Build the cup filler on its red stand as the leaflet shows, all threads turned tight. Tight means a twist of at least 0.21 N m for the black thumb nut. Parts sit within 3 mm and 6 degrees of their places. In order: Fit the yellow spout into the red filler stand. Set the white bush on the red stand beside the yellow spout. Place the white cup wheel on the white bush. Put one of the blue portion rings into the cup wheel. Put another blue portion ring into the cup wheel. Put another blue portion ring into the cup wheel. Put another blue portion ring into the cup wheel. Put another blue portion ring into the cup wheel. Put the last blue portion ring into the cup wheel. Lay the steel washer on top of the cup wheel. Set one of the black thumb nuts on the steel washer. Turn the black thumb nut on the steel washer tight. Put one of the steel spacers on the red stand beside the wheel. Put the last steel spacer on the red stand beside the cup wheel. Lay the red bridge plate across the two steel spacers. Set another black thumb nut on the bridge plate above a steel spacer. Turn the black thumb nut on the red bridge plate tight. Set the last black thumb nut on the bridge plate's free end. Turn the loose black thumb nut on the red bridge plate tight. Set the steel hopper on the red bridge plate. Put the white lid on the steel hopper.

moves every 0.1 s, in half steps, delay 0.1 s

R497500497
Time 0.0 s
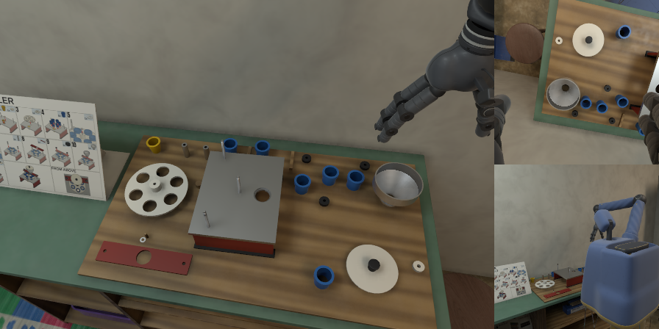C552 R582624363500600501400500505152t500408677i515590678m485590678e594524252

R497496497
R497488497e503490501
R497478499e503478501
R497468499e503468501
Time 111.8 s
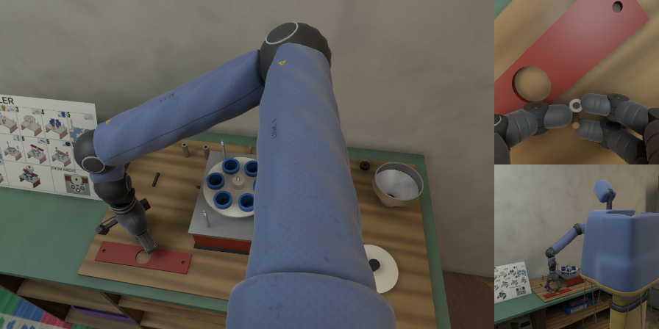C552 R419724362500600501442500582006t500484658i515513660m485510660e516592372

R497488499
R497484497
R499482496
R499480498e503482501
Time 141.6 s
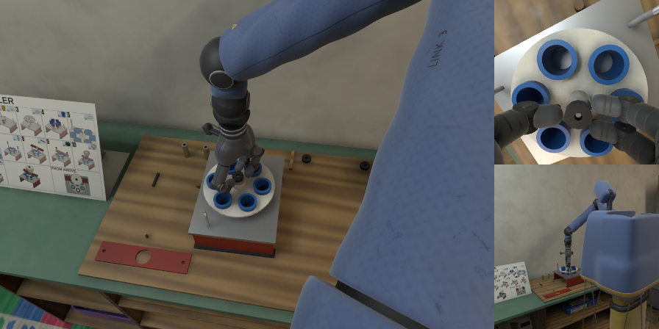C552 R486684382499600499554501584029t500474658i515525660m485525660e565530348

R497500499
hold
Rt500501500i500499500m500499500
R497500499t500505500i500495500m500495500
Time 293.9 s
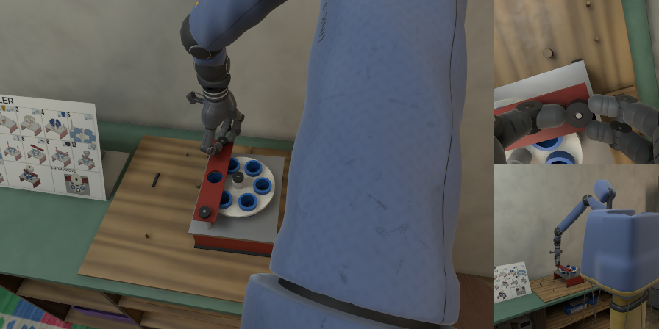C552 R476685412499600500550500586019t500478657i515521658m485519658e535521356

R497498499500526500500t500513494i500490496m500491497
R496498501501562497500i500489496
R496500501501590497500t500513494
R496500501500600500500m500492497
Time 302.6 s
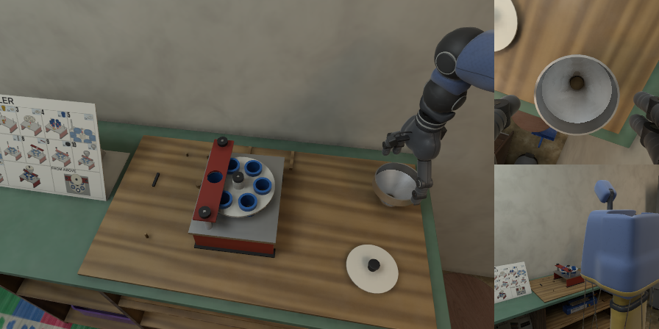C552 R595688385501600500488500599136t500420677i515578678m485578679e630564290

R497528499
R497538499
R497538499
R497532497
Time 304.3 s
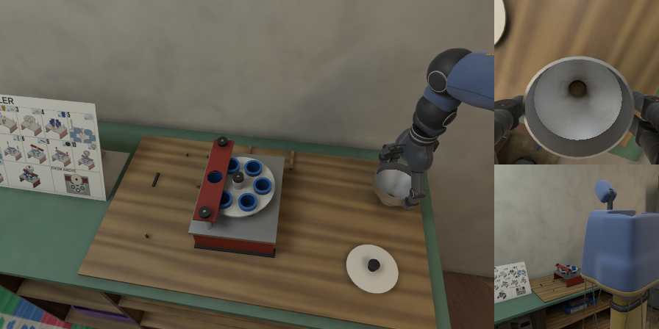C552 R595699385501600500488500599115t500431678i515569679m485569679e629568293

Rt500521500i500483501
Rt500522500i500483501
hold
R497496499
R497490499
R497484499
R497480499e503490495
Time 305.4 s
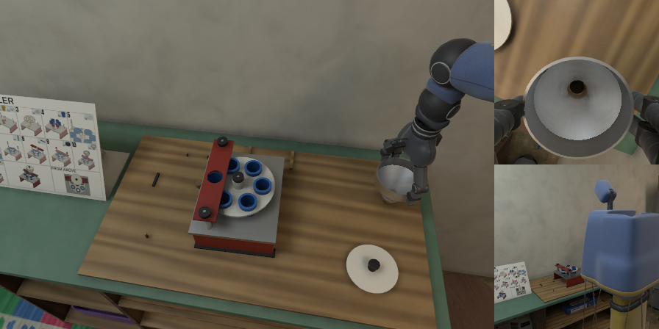C552 R594693385501600500488500599114t500432678i515569679m485569679e629566292

R446454497500496500500
R423452498500494500500
R407454499500494500500e481476532
R403460498500494500500e475474540
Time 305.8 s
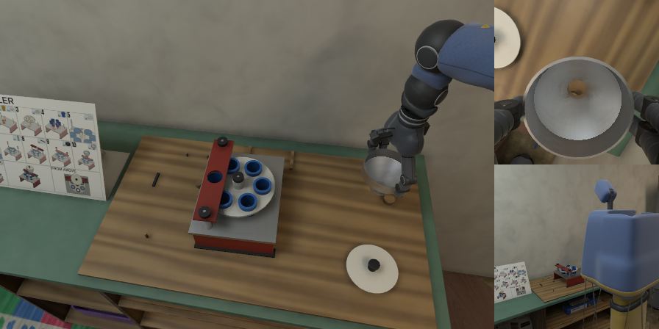C552 R581683385501600501484499599115t500432677i515569679m485569679e628562293

R396462498500492500500e474476542
R396466496498492501500t500519501i500485501m500486501e471478545
R398466496498494501500e469478546
R396466498498494501500e466480549
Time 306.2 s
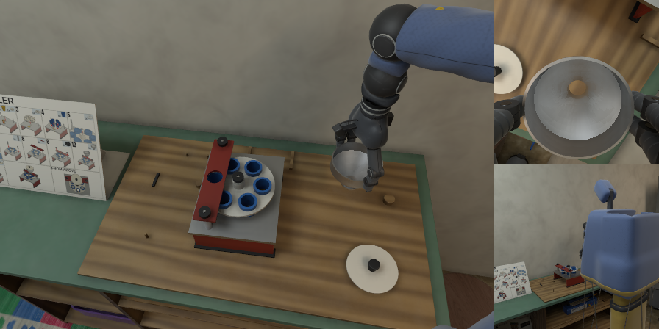C552 R559675385501600501479500598115t500432677i515569679m485569679e622556302

R396466498501494502500e460478551
R396468496501494502500e459476549
R396466496500494500500e456476552
R394466497498492501500e452474554
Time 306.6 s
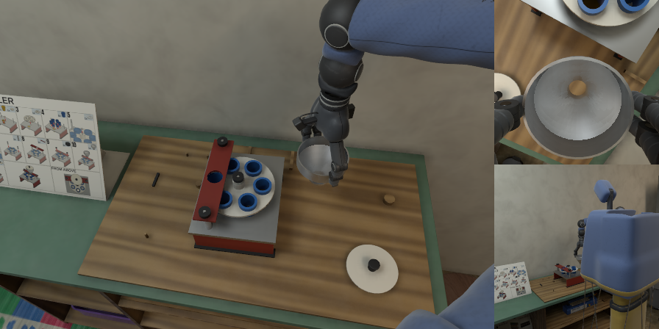C552 R540669385501600501475499597115t500431677i515569679m485569679e614551314

R396468498499492503500e442458553
R396466498501494502500e436444548
R396464498500494500500e432448550
R398468498500494500500e436468548
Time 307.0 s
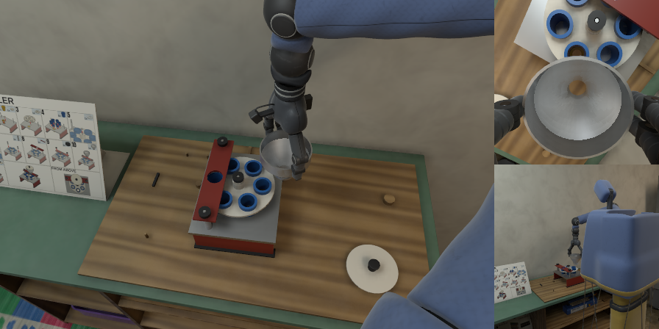C552 R514661385501600501469499595115t500431677i515569679m485569679e600541326

R396468498500492500500e436476548
R396470498498492501500e433478547
R394474497499494503500e429480546
R394480497501494502500e428484545
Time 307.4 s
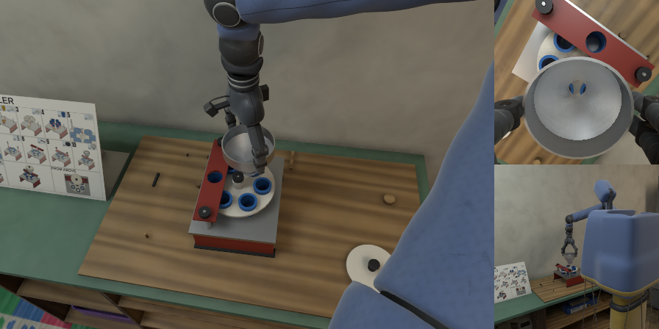C552 R492654385501600500464500593115t500431677i515569679m485569679e585535337

R406496497500494500500e434496543
R423512498500494500500e443506538
R451524499501494502500e464514526
R476528497501496502500
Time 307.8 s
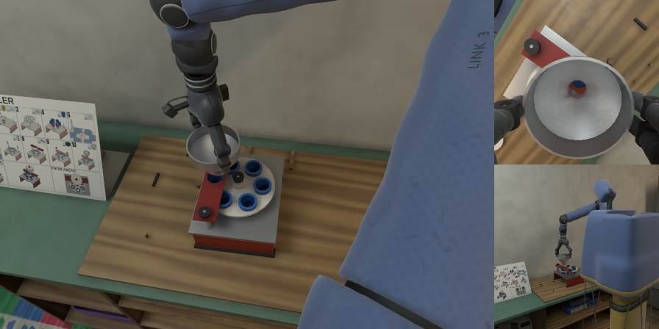C552 R473654385501600500460500592115t500431677i515569679m485569679e569533347

R491520497
hold
hold
hold
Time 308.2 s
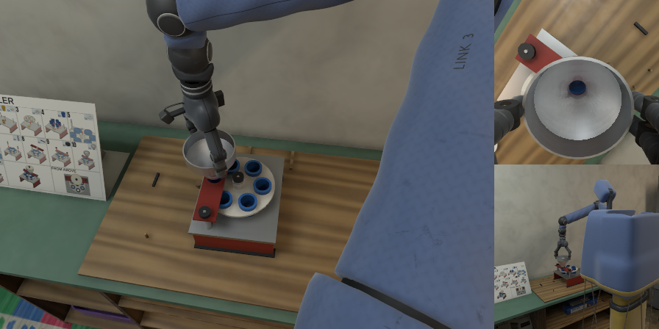C552 R472658385500600500459500591115t500431677i515569679m485569679e567535349

R497502497
R499506496
R499508496
R499506496
R499506496
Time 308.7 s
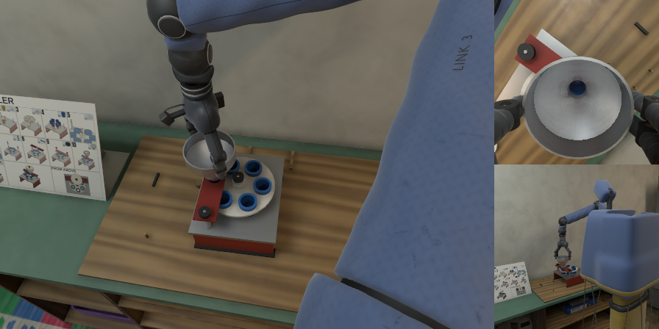C552 R471659385500600500459500591115t500431677i515569679m485569679e567536350

R499508496
R497510497
R497508497
R497508499
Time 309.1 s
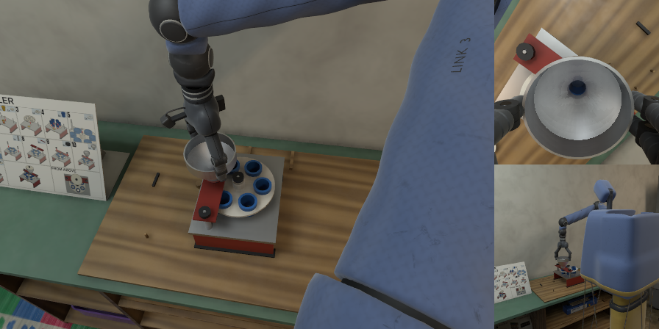C552 R472661384500600500459500591115t500431677i515569679m485569679e567537350

R497510499
R497510497
R499508496
hold
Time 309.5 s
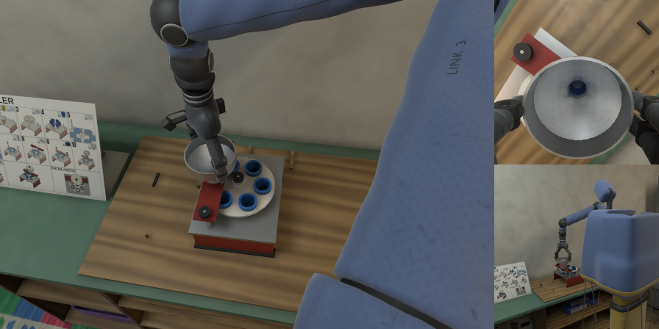C552 R472663384500600500459500591115t500431677i515569679m485569679e567539351

hold
R497500499
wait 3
Rt500510501i500493501m500493501
R497498497t500501500i500500501m500500501
R497496497t500499500i500502500m500502500
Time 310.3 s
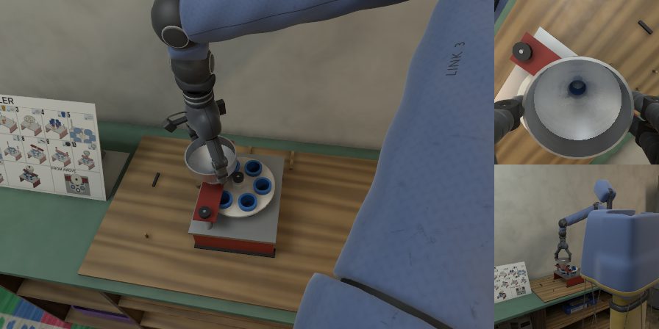C552 R472663384500600500459500591115t500431677i515569679m485569679e567539351

R497494499t500497500i500502500m500502500
R497488499t500496500i500503500m500503500
R497482499t500491500i500507500m500508500
R499476496t500490499i500506499m500507499e501478491
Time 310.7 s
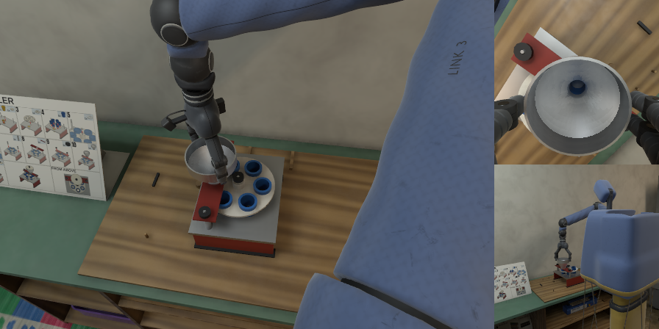C552 R472662384500600501459500591121t500428677i515572679m485572679e567538350

R499474496500498500500t500494499m500503499e503480491
R497484497i500502499m500501499e503490495
R497496499
hold
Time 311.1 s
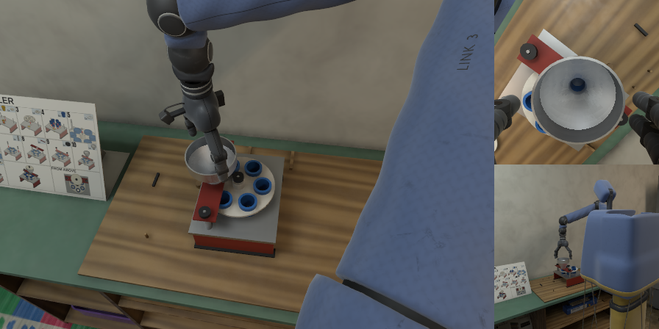C552 R472657384500600501458499591135t500420677i515577678m485578679e568535349

hold
hold
hold
R501482496t500510500i500492500m500492500
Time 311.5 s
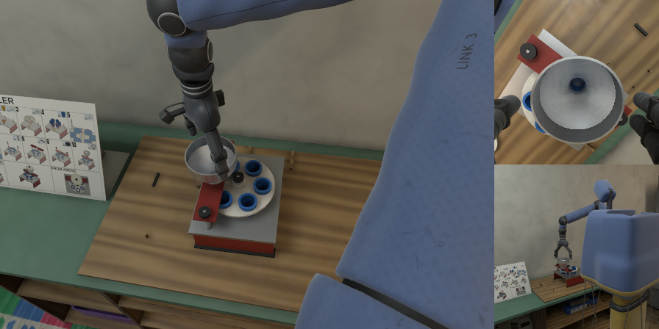C552 R472657384500600500458500591136t500420677i515578678m485578678e567535349

R510466492t500513500i500488500m500489500
R532464481i500488500m500489500
R556474467t500507500i500488500m500489500
R578496455i500488500m500489500e575496448
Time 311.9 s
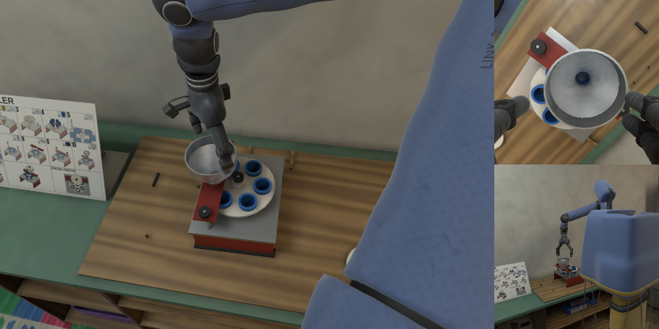C552 R477651382500600501458499591112t500432677i515566678m485568678e572532345

R589518452500498500500t500504500i500488500m500489500
R591532451t500506500i500488500m500489500
R589540452t500508500i500488498m500489500e581532444
R588544452t500509500i500488493m500488497e577530441
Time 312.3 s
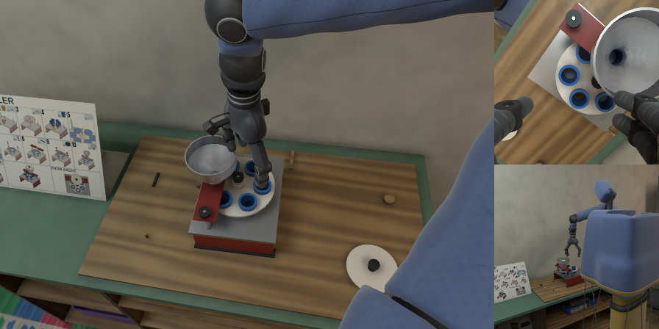C552 R497655372500600501458499591093t500438677i515552678m485555678e589534333

R586544453499498498500t500509500i500488488m500488492e578532437
R589544450t500509500i500487484m500488486e575540433
R587544450t500509498i500489489m500488485e577538426
R588544452t500512490i500490493m500489489e570540424
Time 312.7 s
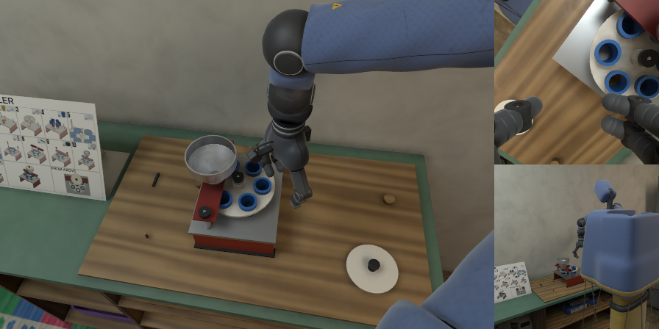C552 R517665362500600501457499590066t500448677i515535664m485538668e606542320

R588544452t500512486i500498498m500491495e570542418
R586542453499498498500t500512485i500496500m500498499e565542416
R588544452t500510490i500498500m500497500e566544407
R586544453t500508495m500498500e561548404
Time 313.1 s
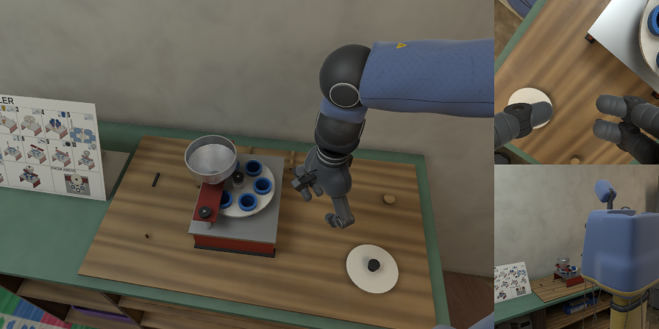C552 R537674352500600501456499590043t500464661i515529660m485529660e621551302

R588546452t500504500m500499499e557548399
R584550454500498500500t500497504i500496499m500496499e547548400
R581556457t500494502i500499500m500499500e542548402
R574566461t500503498e535548413
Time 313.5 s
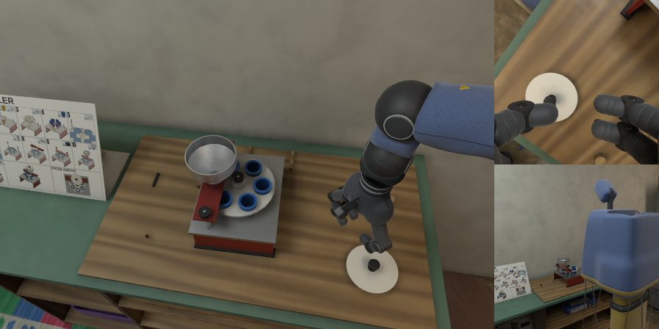C552 R556685342500600500455500589037t500467661i515526660m485527660e633561281

R565572466501500497500t500505497e524544431
R548574472t500506498e517536450
R534572481
R518558490
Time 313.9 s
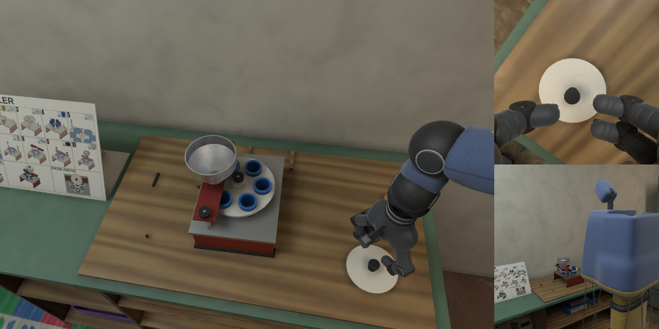C552 R570701336500600500455500589033t500471659i515526660m485527660e639570267

R506544494e503528495
R499522498502498499500e502522493
Re504510486
hold
